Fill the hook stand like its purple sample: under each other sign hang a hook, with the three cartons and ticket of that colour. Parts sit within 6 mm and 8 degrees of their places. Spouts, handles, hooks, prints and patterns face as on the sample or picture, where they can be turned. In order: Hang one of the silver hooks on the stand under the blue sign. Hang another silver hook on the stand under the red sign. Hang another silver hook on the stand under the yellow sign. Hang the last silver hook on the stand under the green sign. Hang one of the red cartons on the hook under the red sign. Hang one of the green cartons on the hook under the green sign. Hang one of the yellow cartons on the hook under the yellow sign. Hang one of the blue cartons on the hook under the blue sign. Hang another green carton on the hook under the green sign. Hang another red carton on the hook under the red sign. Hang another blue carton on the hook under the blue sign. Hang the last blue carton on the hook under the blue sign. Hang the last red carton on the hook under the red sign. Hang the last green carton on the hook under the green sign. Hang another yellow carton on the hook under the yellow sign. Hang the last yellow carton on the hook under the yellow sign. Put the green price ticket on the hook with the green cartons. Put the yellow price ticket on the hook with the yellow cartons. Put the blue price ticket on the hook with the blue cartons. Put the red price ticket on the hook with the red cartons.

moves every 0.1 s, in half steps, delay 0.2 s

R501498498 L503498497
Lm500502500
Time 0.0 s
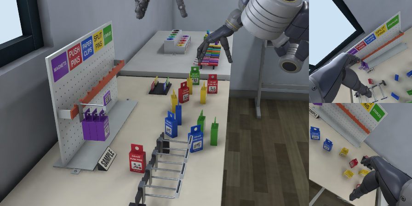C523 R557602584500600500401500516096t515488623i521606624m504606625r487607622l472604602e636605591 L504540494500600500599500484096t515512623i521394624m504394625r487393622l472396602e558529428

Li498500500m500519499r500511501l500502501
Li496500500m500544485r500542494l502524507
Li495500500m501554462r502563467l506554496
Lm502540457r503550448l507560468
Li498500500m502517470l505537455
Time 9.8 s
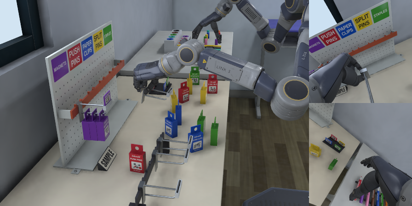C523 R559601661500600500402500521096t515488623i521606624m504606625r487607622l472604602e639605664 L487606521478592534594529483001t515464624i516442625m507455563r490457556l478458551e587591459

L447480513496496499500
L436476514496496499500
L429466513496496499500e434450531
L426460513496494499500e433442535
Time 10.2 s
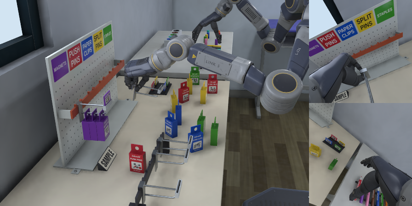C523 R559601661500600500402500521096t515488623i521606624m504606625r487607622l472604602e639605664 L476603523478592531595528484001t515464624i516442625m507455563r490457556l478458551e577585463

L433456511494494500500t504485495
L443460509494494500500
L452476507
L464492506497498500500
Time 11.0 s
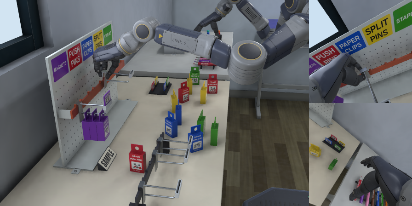C523 R559601661500600500402500521096t515488623i521606624m504606625r487607622l472604602e639605664 L455594526478594525596526487001t517465624i516442625m507455563r490457556l478458551e560571475

L503500500500506503500
L501500498499512504500t501485494
L503500497499514504500
L501498498500514503500
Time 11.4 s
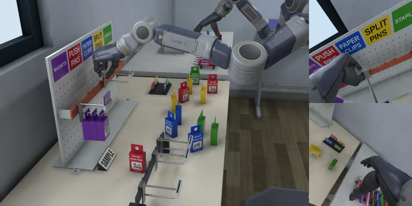C523 R559601661500600500402500521096t515488623i521606624m504606625r487607622l472604602e639605664 L455594526478594526595527483001t517465624i516442625m507455563r490457556l478458551e561572475

L490504502
L481508507
L485512505
L496512502
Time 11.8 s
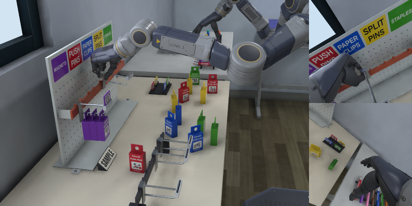C523 R559601661500600500402500521096t515488623i521606624m504606625r487607622l472604602e639605664 L453595527478594527593528477001t516464624i516442625m507455563r490457556l478458551e559572478

L503514497500500503500
L504516498
L504518498500500503500e505508497
L504516498502500504500e507510495
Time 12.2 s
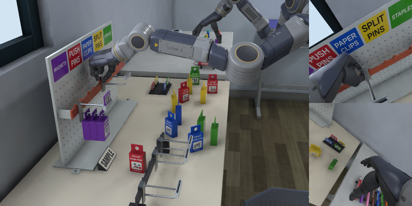C523 R559601661500600500402500521096t515488623i521606624m504606625r487607622l472604602e639605664 L452599527478594527593529477001t517465624i516442625m507455563r490457556l478458551e560574478

L504512498506500502500
L503510500508502499500
L503506500506502500500
Lt500485495
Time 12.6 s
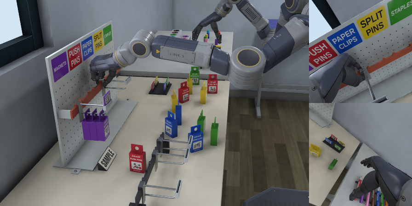C523 R559601661500600500402500521096t515488623i521606624m504606625r487607622l472604602e639605664 L452602527477592531592531477001t517464624i516442625m507455563r490457556l478458551e561576478

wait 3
Lt500489496i502511496
Lt500496499i501504499
Lt500501500i500499500
Lt500502500i500498500
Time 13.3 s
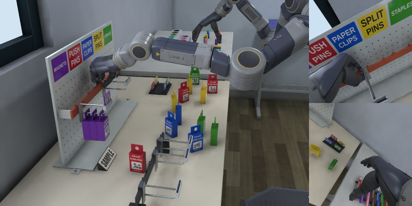C523 R559601661500600500402500521096t515488623i521606624m504606625r487607622l472604602e639605664 L453602527477592532592531477001t517464624i516441625m507455563r490457556l478458551e561576478

Lt500503500i499497500
Lt500504500i499496500
Lt499506500i499495500m500501505r500502504l501502503
Li500496500m500501504l500501503
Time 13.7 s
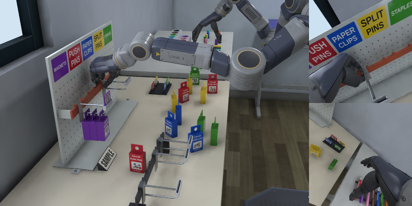C523 R559601661500600500402500521096t515488623i521606624m504606625r487607622l472604602e639605664 L453602527477592532592531477006t517468624i515438626m507455563r490457556l478458551e561576478

Lm500501507r500502507l500501504
Li500499500l500501502
Lt499501501m500499504r500500504l500500502
Lm500500502r500500502l501502503
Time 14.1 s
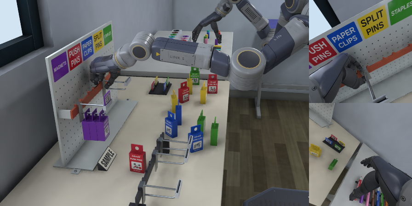C523 R559601661500600500402500521096t515488623i521606624m504606625r487607622l472604602e639605664 L453602527477592532592531477012t516472624i515433626m507457570r490460563l478460555e561576478

L503494497m499500502r500500502
L502474491m499500502r500500502l501501503
L506452481m500500502
L521438463497500500500m500500502
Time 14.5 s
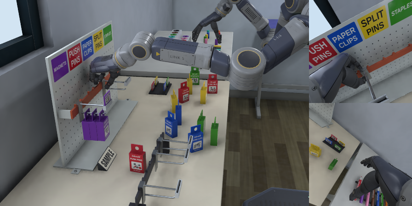C523 R559601661500600500402500521096t515488623i521606624m504606625r487607622l472604602e639605664 L453600526477592532592531477013t515473625i515433626m506456572r490460565l479462558e561575477

L534432445493498502500
L543436429489498504500e527474444
L545446417486498504500
L545458410485498503500
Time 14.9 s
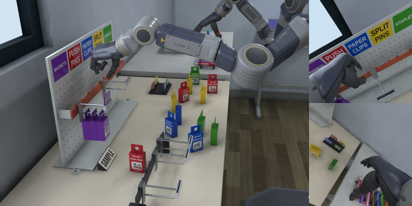C523 R559601661500600500402500521096t515488623i521606624m504606625r487607622l472604602e639605664 L458587515475593527592532476013t515473625i515433626m506457574r490460566l479461559e565571468

L545470407483496504500
L545482404483496504500
L545494401485498503500e548500457
L543506400485498503500e551502459
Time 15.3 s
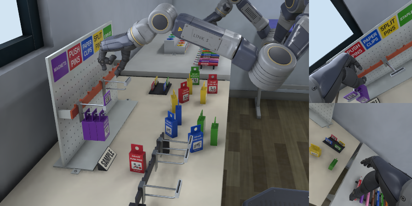C523 R559601661500600500402500521096t515488623i521606624m504606625r487607622l472604602e639605664 L468580494471595515592532475013t515473625i515433626m506457574r490460566l479461559e575570457

L543516403483498504500
L541528406483498504500
L540538408485496503500
L539546412485496503500e552526482
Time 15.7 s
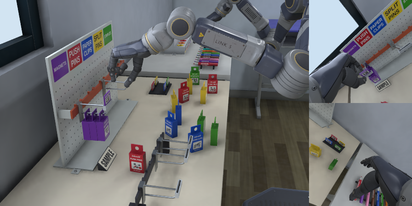C523 R559601661500600500402500521096t515488623i521606624m504606625r487607622l472604602e639605664 L477583472468595503591531473013t515473625i515433626m506457574r490460566l479461559e587573449

L536554415483498504500
L533560418483498504500
L534566421483496504500
L531572427483496504500
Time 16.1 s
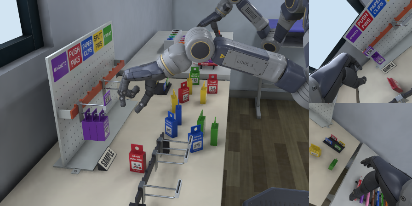C523 R559601661500600500402500521096t515488623i521606624m504606625r487607622l472604602e639605664 L484595453466593491591530471013t515473625i515433626m506457574r490460566l479461559e598580446

L529576430483498504500e537534506
L525578437485498503500e530530508
L521574444487496502500e524530512
L512562458493498502500
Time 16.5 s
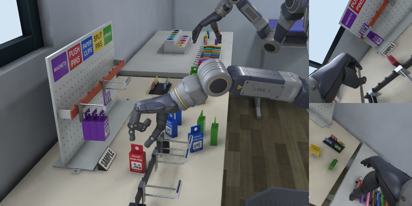C523 R559601661500600500402500521096t515488623i521606624m504606625r487607622l472604602e639605664 L490612437464591479591529470013t515473625i515433626m506457574r490460566l479461559e607588448

L508548470496500502500
L505526485
hold
hold
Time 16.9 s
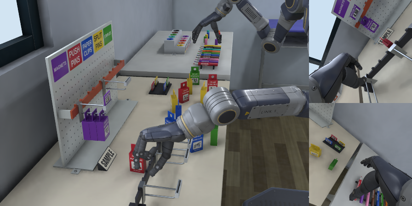C523 R559601661500600500402500521096t515488623i521606624m504606625r487607622l472604602e639605664 L491623430463589475591529469013t515473625i515433626m506457574r490460566l479461559e608592450

L502498501
L503502500
L498518493
L493536486t500495500i500505500
L492538488t500494500i500506500
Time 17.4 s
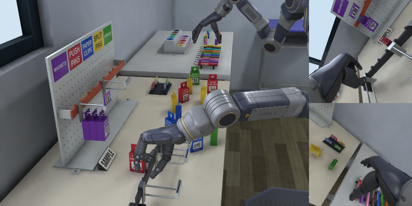C523 R559601661500600500402500521096t515488623i521606624m504606625r487607622l472604602e639605664 L491623429463589475591529469013t515473625i515433626m506457574r490460566l479461559e608593451

L495532490t500494500i500506500
L500518494t500494500i501506500
Lt500495500i501506500
Lt500498500i500503500
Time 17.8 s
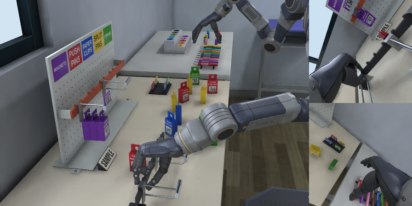C523 R559601661500600500402500521096t515488623i521606624m504606625r487607622l472604602e639605664 L490631427463589475591529469004t515467625i515439626m506456574r490460566l479461559e605594453

Lt501493497i501507497m500500499r500500499
Lt501487495i502513495m500500497r500500497l500500498
Lt501484494i503517493l501500497
Li503516494m500500497r500500497
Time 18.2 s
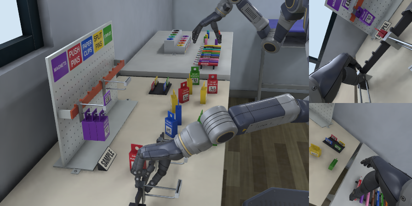C523 R559601661500600500402500521096t515488623i521606624m504606625r487607622l472604602e639605664 L490632427463589475591529469001t515465625i516441626m506456574r490460566l479461559e605594453

Lm500500497r500500497l501499497
L502494501m500500497r500500497
Lm500500497r500500497l500500498
L503494503m500500497r500500497l500500498
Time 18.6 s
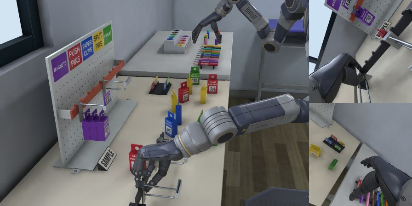C523 R559601661500600500402500521096t515488623i521606624m504606625r487607622l472604602e639605664 L490632427463589475591529469000t515464624i516442626m506456570r490460562l480461555e605594453

hold
Lt501485495m500500497r500499498l500499498
hold
L502490501i502516494m500500497r499499498
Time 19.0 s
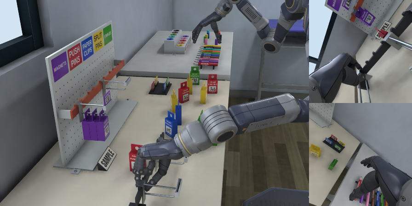C523 R559601661500600500402500521096t515488623i521606624m504606625r487607622l472604602e639605664 L490631427463589475591529469000t515464624i516442626m506456566r491460558l479460553e605594452

L503474503
L506454502m500499498r499499499l500499499e506480484
L507438501
L516424509
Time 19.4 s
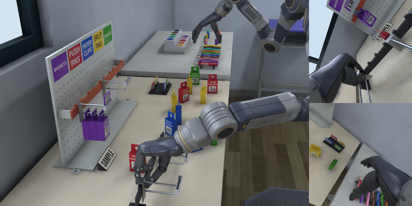C523 R559601661500600500402500521096t515488623i521606624m504606625r487607622l472604602e639604664 L490626427463589475591529469000t515464624i516442625m506456563r490459557l479459552e606592451

L526414525r500499499
L526418546501500498500
L515428568e509478484
L501442585501500498500e493478489
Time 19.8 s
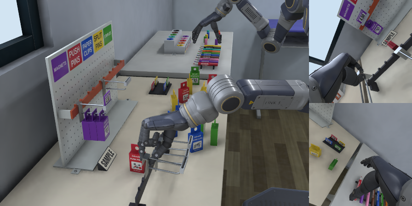C523 R559601661500600500402500521096t515488623i521606624m504606625r487607622l472604602e639604664 L494609432463589475591529469001t515465624i516443625m506455562r490458556l478459551e610588447

L488452595e477482496
L478460597504502498500e460484500
L471468596e449484504
L465470594e441482510
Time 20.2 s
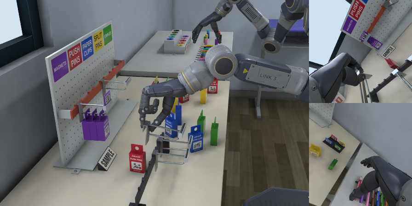C523 R559601661500600500402500521096t515488623i521606624m504606625r487607622l472604602e639605664 L492599452464590477591528469001t515465624i516443625m506455562r490458556l478459551e606584446

L461474595501500498500e436482516
L458478593e429480521
L453482592503500500500e427480527
L450484589e425476533
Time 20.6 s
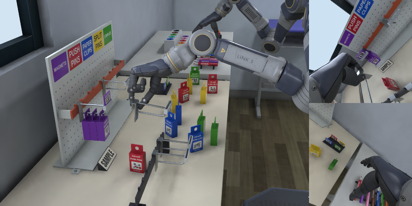C523 R559601661500600500402500521096t515488623i521606624m504606625r487607622l472604602e639605664 L483593472465591478591528470001t515465624i516443625m506455562r490458556l478459551e593580449

L446486588
L441490584501500498500
L437494580
L435498573
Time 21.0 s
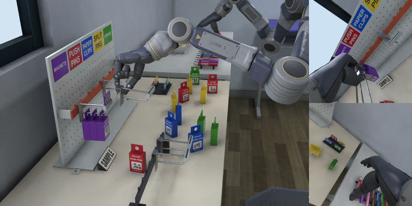C523 R559601661500600500402500521096t515488623i521606624m504606625r487607622l472604602e639605664 L470591491466592479591527470001t515465624i516443625m506455562r490458556l478459551e577575457

L434502565502502501500
L440506551e450478555
L450512534e460480547
L467510517
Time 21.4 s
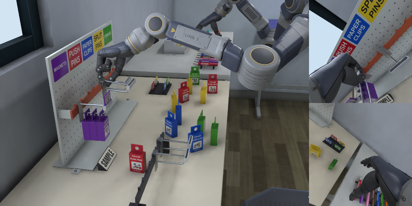C523 R559601661500600500402500521096t515488623i521606624m504606625r487607622l472604602e639605664 L456592506466592480591527470001t515465624i516443625m506455562r490458556l478459551e563571470

L486504504
hold
hold
hold
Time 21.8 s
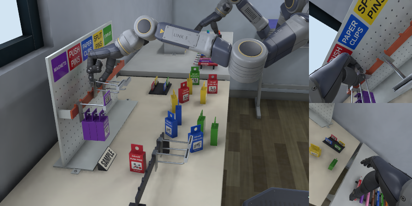C523 R559601661500600500402500521096t515488623i521606624m504606625r487607622l472604602e639605664 L451593508466592480591527470001t515465624i516443625m506455562r490458556l478459551e561569474

hold
L503500500
L503502497
hold
hold
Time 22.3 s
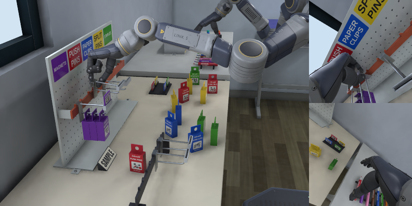C523 R559601661500600500402500521096t515488623i521606624m504606625r487607622l472604602e639605664 L451594508466592480591527470001t515465624i516443625m506455562r490458556l478459551e561570474

hold
L489506504501492498500
L479512506503488500500
L485514505503492500500
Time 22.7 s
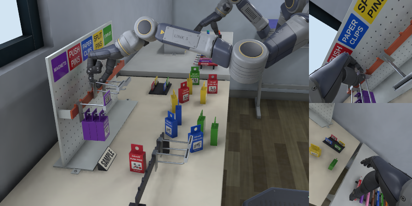C523 R559601661500600500402500521096t515488623i521606624m504606625r487607622l472604602e639605664 L450595507467592480592527472001t515465624i516443625m506455562r490458556l478459551e560569475

L496512502
L503514500500500503500
L503516500t503484495r500499500
L503516500500500503500
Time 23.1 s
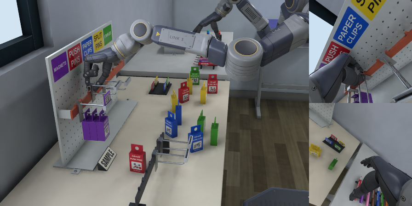C523 R559601661500600500402500521096t515488623i521606624m504606625r487607622l472604602e639605664 L448598508467592480593528475001t515465624i516443625m506455562r490458556l478459551e559570478

L504516501500500506500
L503514500496498505500
L503510500492498503500
L503506500
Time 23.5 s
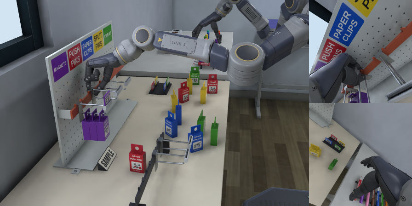C523 R559601661500600500402500521096t515488623i521606624m504606625r487607622l472604602e639605664 L448601508465591478592530476001t515465624i516443625m506455562r490457556l478459551e560573477

hold
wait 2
Lt501492498i501508498
Lt500501500i500501500
Lt500502500i500499500
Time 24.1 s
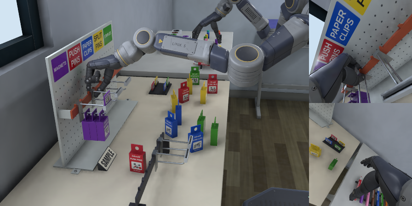C523 R559601661500600500402500521096t515488623i521606624m504606625r487607622l472604602e639605664 L448602508464590476592530475001t515465624i516442625m506455562r490457556l478459551e560573477

Lt500503500i500498500
Lt500503500i499497500
Lt500507500i499493500m500500502r500501502l500501501
Lt500505500m500503504r500500504l501503503
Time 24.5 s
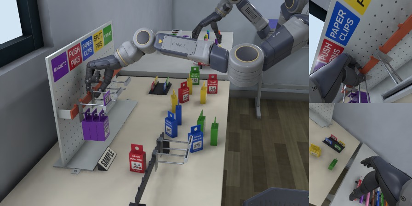C523 R559601661500600500402500521096t515488623i521606624m504606625r487607622l472604602e639605664 L448602508464590476592530475005t515468625i516440626m506455562r490457556l478459551e560574477

Lm500500505r500501504l500502505
Lm500502505
Lm500500507r500503504l500500502
Lr500502504l501500502
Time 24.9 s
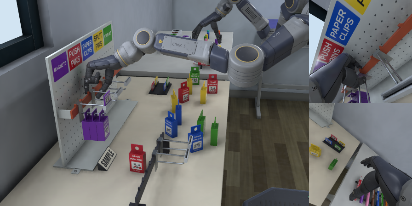C523 R559601661500600500402500521096t515488623i521606624m504606625r487607622l472604602e639605664 L448602508464590476592530475013t514473625i515433626m506456567r490458560l478461555e560574477

Lm500499504r500501505
Lr500500502l501500502
Lr500500502l500500502
L505486504
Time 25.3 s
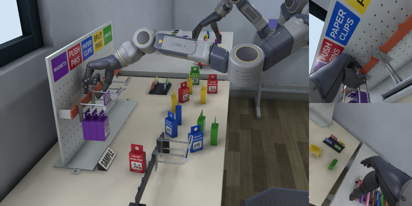C523 R559601661500600500402500521096t515488623i521606624m504606625r487607622l472604602e639605664 L448602508464590476592530475013t514473625i515433626m507457573r490460565l479461557e560574477

L510462513
L524440512503500500500e499478489
L546430502507500498500e510478469
L562430477513500498500e527488450
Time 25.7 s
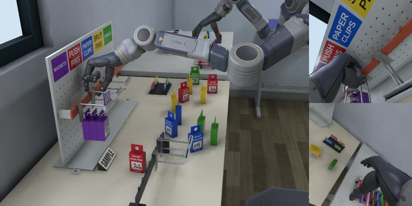C523 R559601661500600500402500521096t515488623i521606624m504606625r487607622l472604602e639605664 L450597510464590476592530475013t514473625i515433626m507457574r490460566l479461559e560571476

L574440450518502497500e543504437
L575458427521502494500e556512432
L571476414521502494500e565522437
L568496408521502494500e569526444
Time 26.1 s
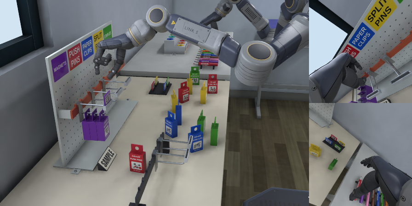C523 R559602661500600500402500521096t515488623i521606624m504606625r487607622l472604602e639605664 L463583504465593486592531478013t514473625i515433626m507457574r490460566l479461559e569571463

L565512406521502494500
L561528407522502495500
L557540409521502497500
L553552414520502496500
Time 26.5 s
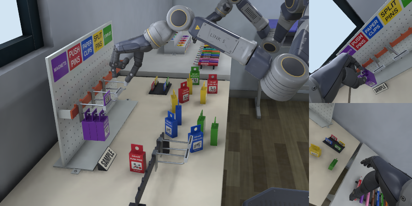C523 R559601661500600500402500521096t515488623i521606624m504606625r487607622l472604602e639605664 L477584484469595501593531481013t514473625i515433626m507457574r490460566l479461559e585579452

L549562418521502494500
L545570423521502494500
L541578430520502496500e544538506
L537584442520502496500e536534510
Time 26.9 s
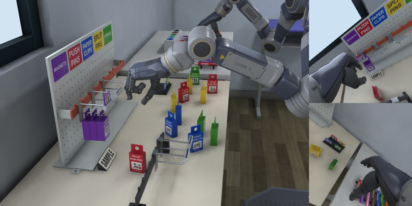C523 R559601661500600500402500521096t515488623i521606624m504606625r487607622l472604602e639605664 L488596467472595516594531485013t514473625i515433626m507457574r490460566l479461559e598590452

L532588454518502497500
L523580470514502496500
L515566489
L508542499503500500500
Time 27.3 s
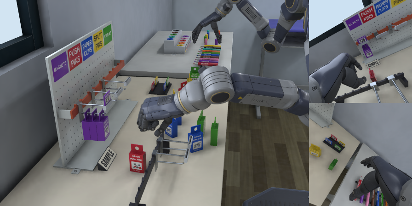C523 R559601661500600500402500521096t515488623i521606624m504606625r487607622l472604602e639605664 L496615455475592530595530488013t514473625i515433626m507457574r490460566l479461559e604597455

L504518501
hold
hold
hold
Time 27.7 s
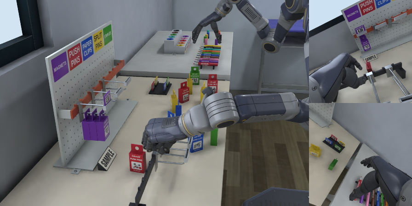C523 R559601661500600500402500521096t515488623i521606624m504606625r487607622l472604602e639605664 L497622455475591533595530488013t514473625i515433626m507457574r490460566l479461559e605600457

hold
hold
L500496503
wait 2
L503498500
hold
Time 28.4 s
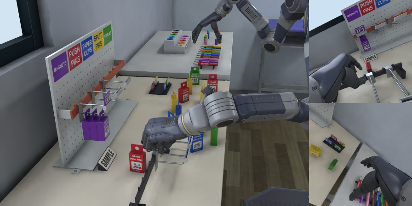C523 R559601661500600500402500521096t515488623i521606624m504606625r487607622l472604602e639605664 L497622455475591532595530488013t514473625i515433626m507457574r490460566l479461559e605599457

L502510504
L501530511
L501540517t501494500i501507500
L501538514e504510511
L502526510t501494500i501508500
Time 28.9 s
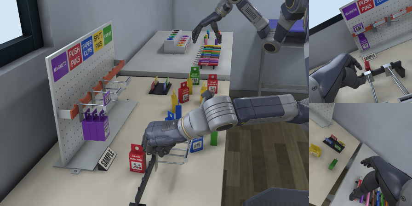C523 R559601661500600500402500521096t515488623i521606624m504606625r487607622l472604602e639605664 L497628457475591533595530488011t515472625i515435626m507457574r490460566l479461559e605602459

Lt500495500i501507500
Lt500495500i501507500
Lt499499500i500504499
Lt500494497i501510496r500500499
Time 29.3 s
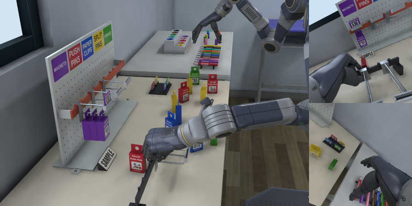C523 R559601661500600500402500521096t515488623i521606624m504606625r487607622l472604602e639604664 L496631458475591532595530488002t515466625i516441627m507456574r490460566l479461559e606603460

Lt501488496i502516494m500500497r500500497l501499498
Lt502484494i504519492
L503490500i503518493m500500497r500500497l501500497
L503474500m500500497r500500497l500500498
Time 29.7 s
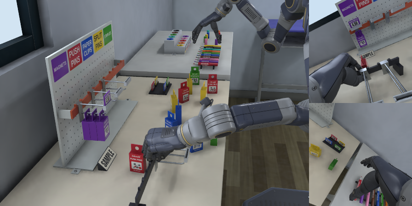C523 R559601661500600500402500521096t515488623i521606624m504606625r487607622l472604602e639604664 L496631458475591532595530488000t515465624i516443626m507456571r490460564l479460557e606603460

L504454501m500500497r500500497l500500498
L508436499m500500497r500500497l500500498
L520422504
L538414508m500500497r500499497l500499498e522484477
